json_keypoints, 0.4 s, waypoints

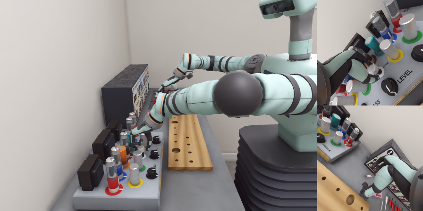R 500 -234 181, 1 0 -100, 100 0 1, 33, tips 12 8 92, 12 71 93, 6 36 62. L 602 84 93, -1 0 -100, -99 11 1, 19, tips 12 -17 104, 12 -61 105, 5 -37 62. Base. Camera 498 717 494, 5 -94 -35, -100 -4 -3
{"right": {"points": [499.0, -233.7, 301.4, 473.4, -234.0, 181.2, 526.1, -233.8, 181.6], "thumb": [12.5, 8.2, 91.7], "index": [12.4, 70.7, 92.8], "middle": [5.5, 36.4, 62.4]}, "left": {"points": [602.5, 84.5, 213.2, 582.4, 86.6, 93.4, 620.9, 82.3, 93.1], "thumb": [12.4, -17.5, 104.3], "index": [12.4, -61.2, 105.5], "middle": [5.4, -36.5, 62.4]}, "base": [0.0, 0.0, 0.000]}

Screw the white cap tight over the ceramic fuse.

{"right": {"points": [499.0, -234.2, 301.2, 473.5, -234.5, 181.0, 526.0, -234.2, 181.3], "thumb": [12.6, 8.7, 91.4], "index": [12.2, 70.8, 92.8], "middle": [5.5, 36.4, 62.5]}, "left": {"points": [602.4, 84.9, 213.0, 586.2, 73.1, 93.1, 618.1, 96.0, 92.9], "thumb": [12.0, -17.9, 104.3], "index": [12.3, -61.6, 105.4], "middle": [5.4, -37.0, 61.9]}, "base": [0.1, 0.1, 0.000]}
